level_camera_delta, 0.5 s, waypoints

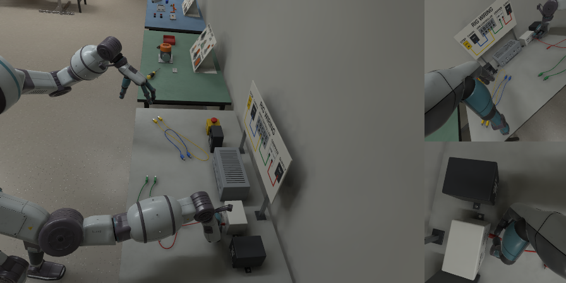R 177 1053 679, 35 62 70, 4 74 -67, 0, tips 24 44 132, 27 69 135, 9 56 79. L -265 779 1162, 0 100 0, -100 0 9, 119, tips 21 14 152, 30 -130 154, 6 -130 154. Base. Camera 1885, 9 65 75, 99 -14 0

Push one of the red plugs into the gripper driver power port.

R504498500500500500501t503514493i503485491m500500500 L501501500500500500500 B500500500
